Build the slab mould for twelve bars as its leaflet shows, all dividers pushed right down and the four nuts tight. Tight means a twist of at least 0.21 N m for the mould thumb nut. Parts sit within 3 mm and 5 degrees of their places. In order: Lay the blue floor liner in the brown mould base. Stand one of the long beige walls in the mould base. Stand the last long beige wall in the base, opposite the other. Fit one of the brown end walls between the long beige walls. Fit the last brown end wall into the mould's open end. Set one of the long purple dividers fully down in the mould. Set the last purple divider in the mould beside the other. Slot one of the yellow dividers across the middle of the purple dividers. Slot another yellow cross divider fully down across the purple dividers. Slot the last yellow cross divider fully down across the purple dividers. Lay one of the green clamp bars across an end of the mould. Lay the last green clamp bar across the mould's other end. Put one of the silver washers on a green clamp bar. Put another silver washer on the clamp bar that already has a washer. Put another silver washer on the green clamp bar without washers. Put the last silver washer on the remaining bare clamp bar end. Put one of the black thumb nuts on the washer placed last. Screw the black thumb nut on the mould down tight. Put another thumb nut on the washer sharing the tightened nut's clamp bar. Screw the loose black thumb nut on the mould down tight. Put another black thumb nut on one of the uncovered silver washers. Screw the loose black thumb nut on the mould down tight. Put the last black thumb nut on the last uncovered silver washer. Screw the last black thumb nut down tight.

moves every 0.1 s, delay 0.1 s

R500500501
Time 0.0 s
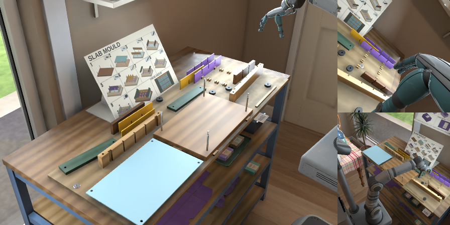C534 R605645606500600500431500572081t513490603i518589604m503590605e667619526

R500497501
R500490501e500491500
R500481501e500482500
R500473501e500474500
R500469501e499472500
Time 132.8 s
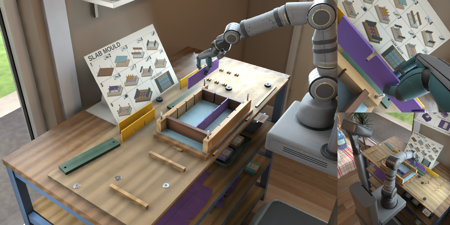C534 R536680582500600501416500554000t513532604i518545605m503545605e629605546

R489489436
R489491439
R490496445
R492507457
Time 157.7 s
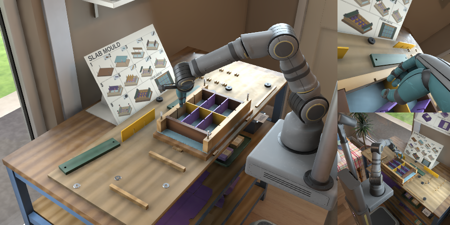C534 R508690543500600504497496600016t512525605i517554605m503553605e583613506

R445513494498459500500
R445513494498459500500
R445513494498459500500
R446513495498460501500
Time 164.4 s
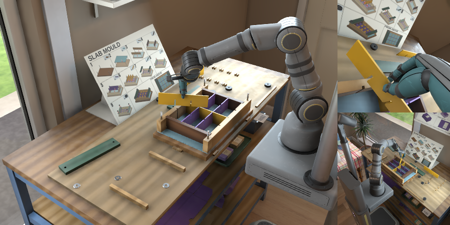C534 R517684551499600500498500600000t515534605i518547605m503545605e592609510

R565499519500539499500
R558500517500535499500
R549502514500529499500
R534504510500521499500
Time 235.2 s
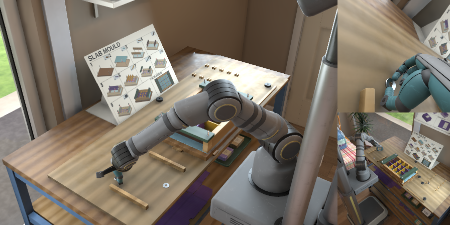C534 R459717472500600500470500595009t514524591i515553592m505536562e534627447

Rm500500497
Rt500504498i500496498
Rm500500497
Rm500500497
Rt500503499
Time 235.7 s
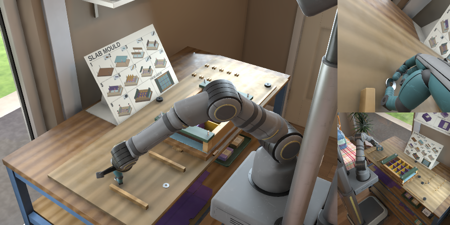C534 R459718472500600500470500595008t514524590i515553591m505537558e534627447

Rm500500497
hold
R501496501
R501493501
R500489501
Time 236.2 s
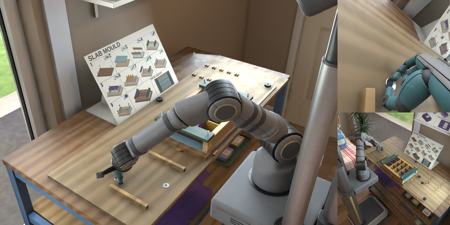C534 R459718472500600500470500595008t514524590i515553592m505537555e534627447

R501488501
R505489503499502500500
R511491505499506500500
R522490509500512501500
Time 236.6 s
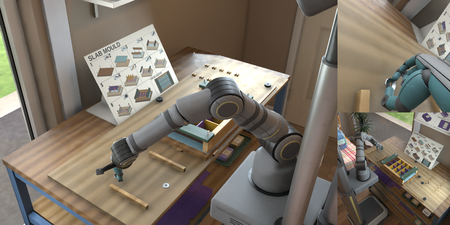C534 R460714472500600500471500596008t514524590i515553591m505537555e536624448

R533487513500518501500
R544483517500524501500
R551480520500528501500
R555479521500531501500
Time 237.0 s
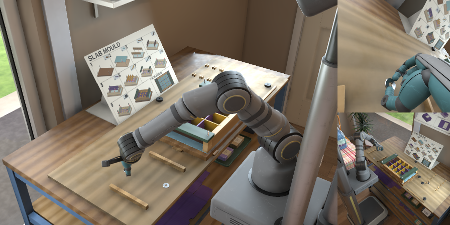C534 R471709476498600500492500600008t514524590i515553591m505537555e543618449

R557478522500532501500
R558478522500532501500
R558478522501532501500
R558478522501532501500
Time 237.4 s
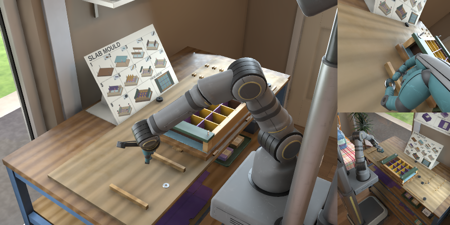C534 R489702483496600501528501596008t514524590i515553591m505537555e553611453

R557478522501532500500
R557478522501532500500
R557479522501532500500
R557479522501532501500
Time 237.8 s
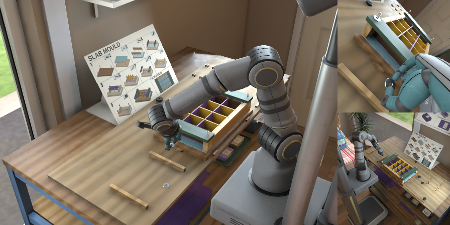C534 R508695490495600503560500580008t514524590i515553591m505537555e564606458

R557479522501532500500
R553480520501529500500
R546482518501526500500
R535486513501520500500
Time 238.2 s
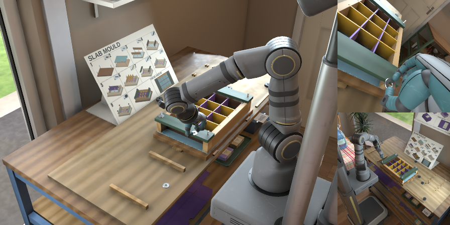C534 R525689496495600506582501557008t514524590i515553591m505537555e574604463

R524491510501514499500
R513495506500508499500
R506498503t500502499i501497499m500501500
Rm500501501
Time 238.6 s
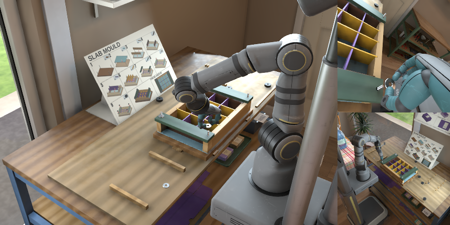C534 R535685500496600507591500540008t514524590i515553591m505537555e581604466

hold
Rm500500502
hold
R499503502
R499508503499500499500
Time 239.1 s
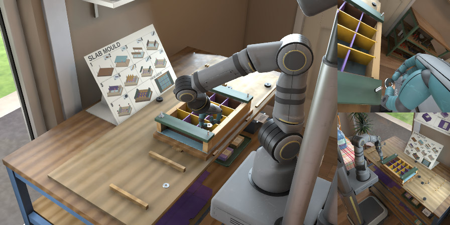C534 R535685499497600507592500540008t514524590i515553592m505537557e581604466

R499511504
R499512503
R499510502
R500508501
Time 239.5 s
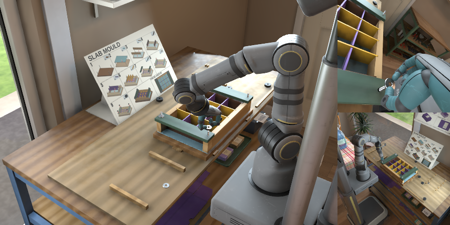C534 R535689500498600506592500540008t514524590i515553592m505537557e578604465

R500506501
R500505501
R500504500
R500504500
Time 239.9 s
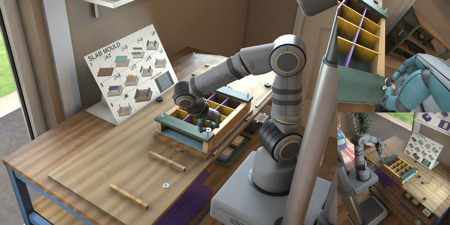C534 R535691500498600506592500540008t514524590i515553592m505537557e577604465

hold
R500502501
hold
hold
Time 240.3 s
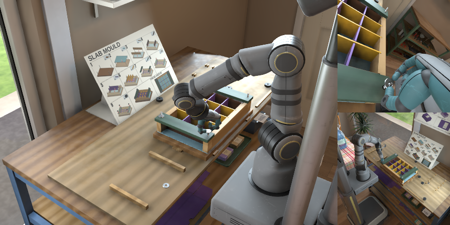C534 R535692500498600506592500540008t514524590i515553592m505537557e576604465

R500503501
R500507501
R500509501
R500508501
R499506501
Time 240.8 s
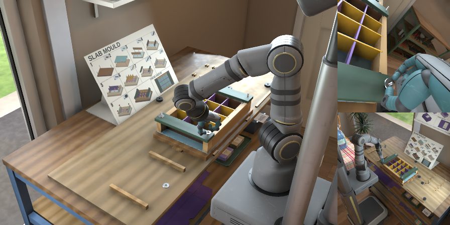C534 R535694500498600506592500540008t514524590i515553592m505537557e575604465

R500504501
hold
R500501501
hold
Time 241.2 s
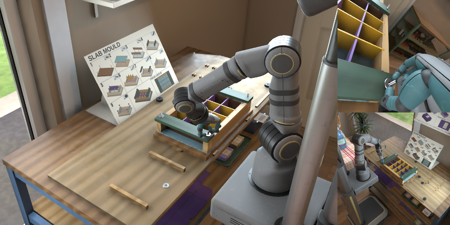C534 R535696500498600506592500540008t514524590i515553592m505537557e574604464

hold
Rt500501500i500499500
Rt500499500i500499500
Ri500501500
Rt500498500i500502500
Rt500497500i500504500
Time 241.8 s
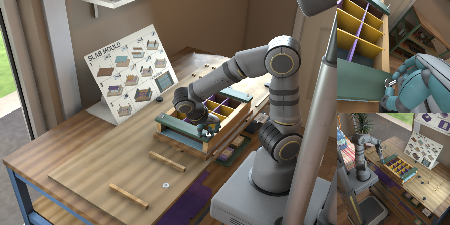C534 R535696500498600506592500540009t514524590i515553592m505537557e574604464

Rt499494501i499507500m500500503
Rt500496500m500499504
Rm500500504
Rm500500503
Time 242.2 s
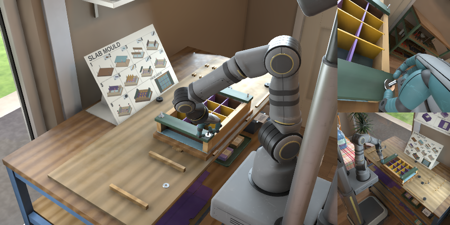C534 R535696500498600506592500540017t514519591i515559592m505537559e574604464

hold
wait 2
R500497501
R500493501
R499484500
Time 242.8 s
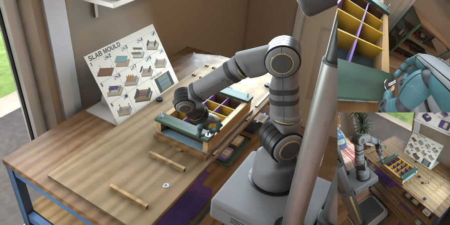C534 R535695500498600506592500540018t514518590i514560592m505537562e574604464

R499475500
R496471496499498500500
R491475491499495500500
R483487483499491500500
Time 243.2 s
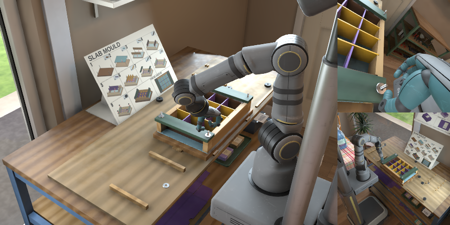C534 R533686499497600506591500542018t514518590i514560592m505537562e579604466

R474503474499487499500
R467518467499484499500
R463529462498481499500
R461534460498480499500
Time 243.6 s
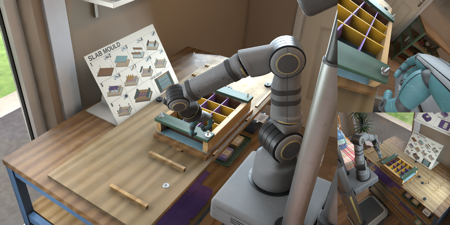C534 R524690489498600504583500556018t514518590i514560592m505537562e572605462

R460535459498480499500
R460536458498480499500
R460536458498480499500e461517470
R462534460497481499500
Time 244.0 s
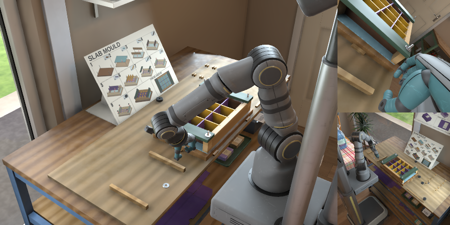C534 R510702475499600502567499574018t514518590i514560592m505537562e558609454

R465531464498482499500
R471525471498485500500
R479518479499489500500
R487511488
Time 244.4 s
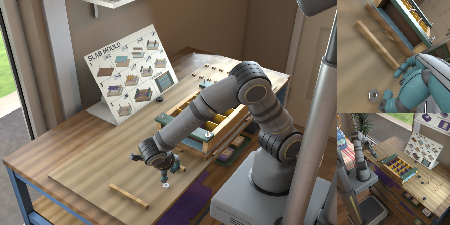C534 R500711464500600500553500585018t514518590i514560592m505537562e549615446

R494505495499497500500
R498502499
hold
hold
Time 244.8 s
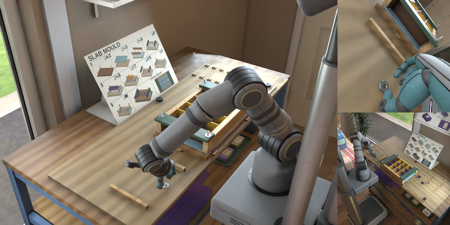C534 R498713462500600500550500586018t514518590i514560592m505537562e547616445

R501505502500500501500
R501510502
R501513502
R501512501
R501510501
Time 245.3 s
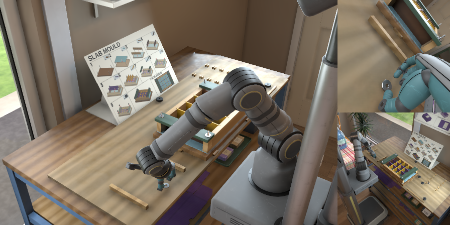C534 R498716462500600500550500586018t514518590i514560592m505537562e546617444

R501507501
hold
hold
R500501501i499501500
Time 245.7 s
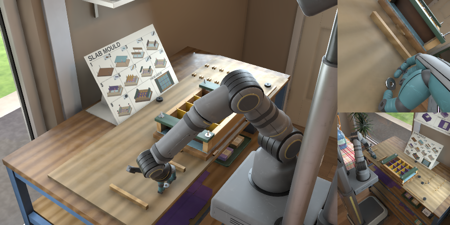C534 R499718462499600500551500586017t514518590i514560591m505537562e545618444

hold
hold
Rt500505500i500496501
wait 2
Ri500495500
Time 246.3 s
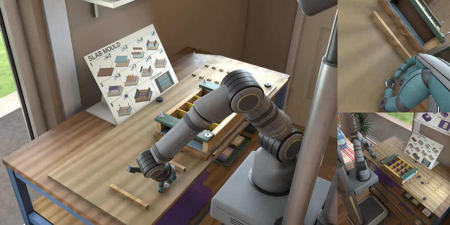C534 R499718463500600500551500586012t514523590i514558591m505537562e545618444

hold
Rt500501500i500495500
Rt500502500i500495500
Rt500502500
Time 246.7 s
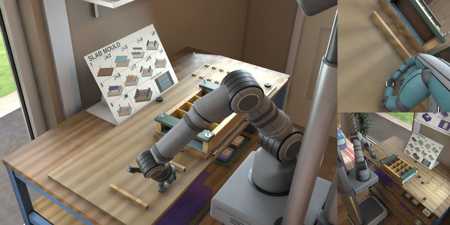C534 R499718462499600500551500586008t514524591i515554591m505537562e545618444

Rt500499500i500500501
Rt500501499i500498499m500500499
Rt501502499i501497499m500500497
Rt501503499i501496499
Rm500500497
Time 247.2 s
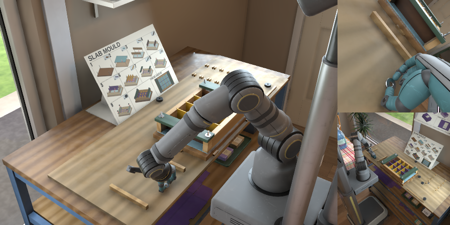C534 R499718462499600500551500586008t514524590i515553591m505537560e545618444

Rt500503499m500500497
hold
Rm500500497
hold
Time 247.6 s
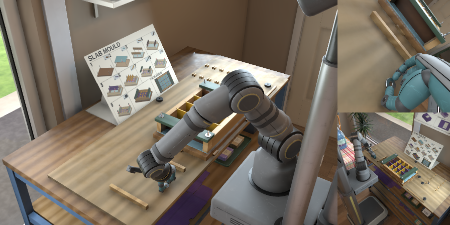C534 R499718462499600500551500586008t514524590i515553591m505537556e545618444

hold
R500497501
R500493501
R500489501
R500487501i500495498m500501499
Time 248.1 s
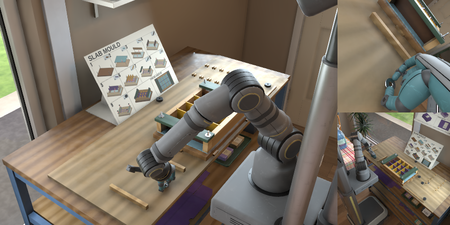C534 R499716462499600500550500586008t514524590i515553592m505537555e546617444

R500486501
R500484501
R500476501
R501466501
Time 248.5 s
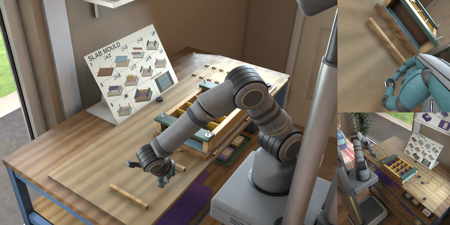C534 R499711462499600500550500586008t514524590i515553592m505538554e549615446

R502456502
R504451505500501500500
R510455513500504500500
R517463523501507500500
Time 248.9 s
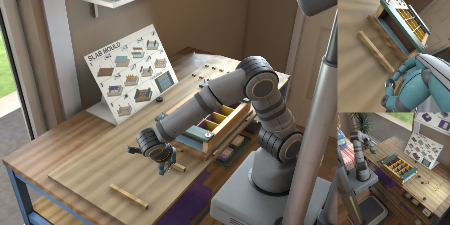C534 R500696464499600500551501586008t514524590i515553592m505538554e556610450

R527475535501511500500
R535485545501515500500
R541492552501517500500
R544496555501519500500
